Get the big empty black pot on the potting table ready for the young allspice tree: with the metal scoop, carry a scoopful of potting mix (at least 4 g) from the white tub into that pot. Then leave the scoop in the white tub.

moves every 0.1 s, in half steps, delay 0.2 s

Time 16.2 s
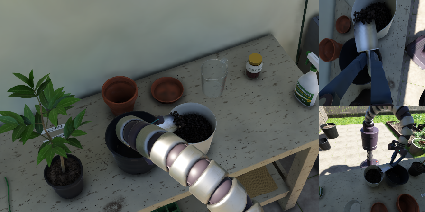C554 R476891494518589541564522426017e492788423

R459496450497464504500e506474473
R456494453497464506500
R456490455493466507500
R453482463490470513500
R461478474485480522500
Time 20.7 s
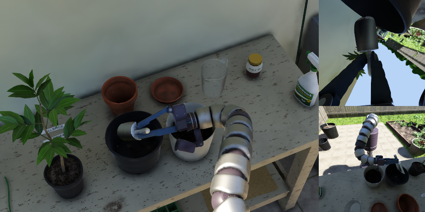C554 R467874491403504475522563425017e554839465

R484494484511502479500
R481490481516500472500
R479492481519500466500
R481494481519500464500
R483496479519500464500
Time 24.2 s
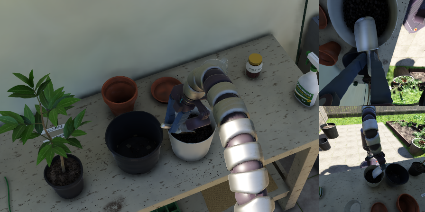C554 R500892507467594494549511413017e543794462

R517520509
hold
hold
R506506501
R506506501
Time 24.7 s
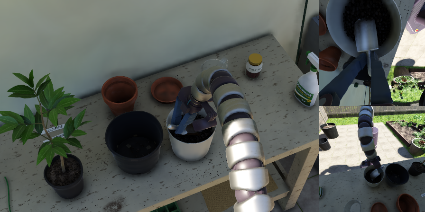C554 R505898511466594494548512413017e546799465

hold
hold
hold
hold
hold
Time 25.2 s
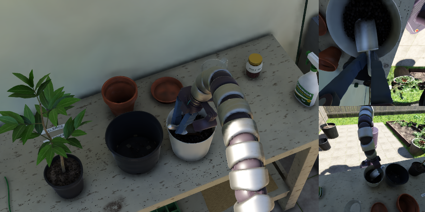C554 R505898511466594494548512413017e546799465

hold
hold
hold
hold
hold
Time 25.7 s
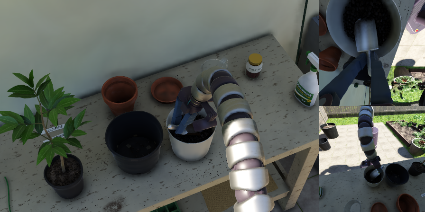C554 R505898511466594494548512413017e546799465

hold
hold
hold
hold
hold
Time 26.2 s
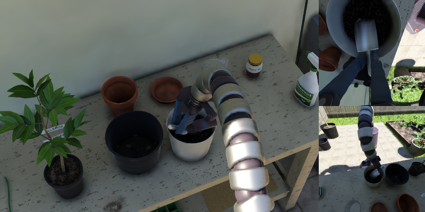C554 R505898511466594494548512413017e546799465

hold
hold
hold
hold
hold
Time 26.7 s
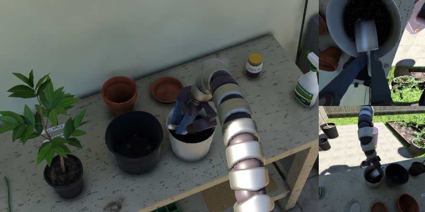C554 R505898511466594494548512413017e546799465

hold
hold
hold
hold
hold
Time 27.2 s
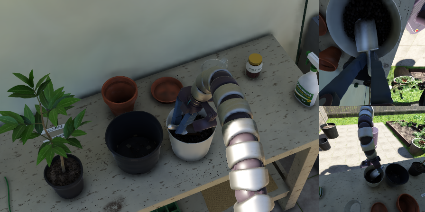C554 R505898511466594494548512413017e546799465

hold
hold
hold
hold
hold
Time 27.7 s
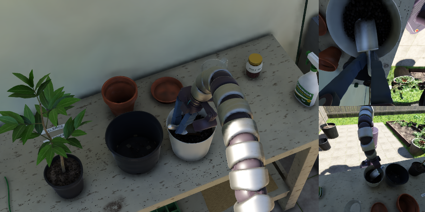C554 R505898511466594494548512413017e546799465

hold
hold
hold
hold
hold
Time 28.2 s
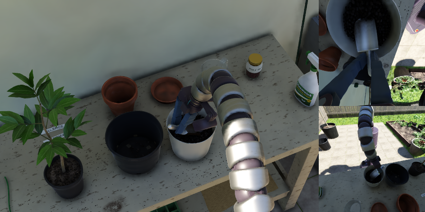C554 R505898511466594494548512413017e546799465

hold
hold
hold
hold
hold
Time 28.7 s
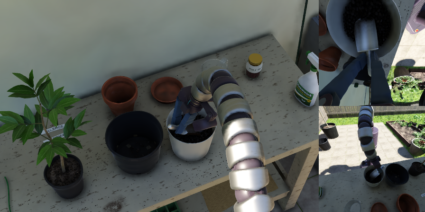C554 R505898511466594494548512413017e546799465

hold
hold
hold
hold
hold
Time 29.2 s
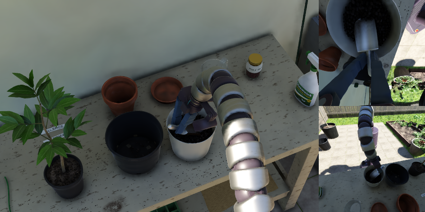C554 R505898511466594494548512413017e546799465

hold
hold
hold
hold
hold
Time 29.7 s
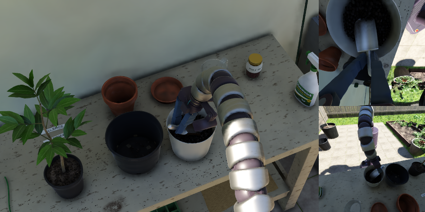C554 R505898511466594494548512413017e546799465

hold
hold
hold
hold
hold
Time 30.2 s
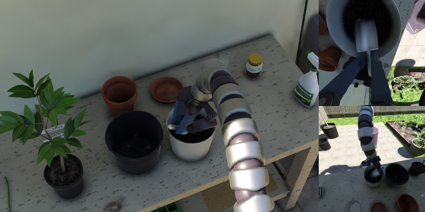C554 R505898511466594494548512413017e546799465

R504506501500500500519
hold
hold
hold
R510496501
